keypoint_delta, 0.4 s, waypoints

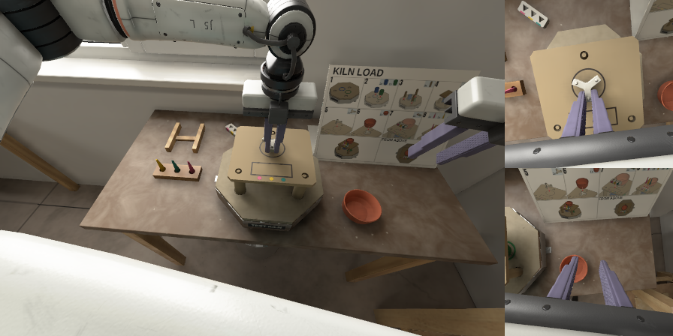R 356 285 250, 9 95 29, 95 1 -30, 41. L 50 343 326, 1 99 10, 100 0 -8, 11. Base. Camera 524, 0 80 60, 100 0 0

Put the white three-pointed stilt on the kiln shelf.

R500500501499500498500500498 L501506500489500501510500499 B500500500
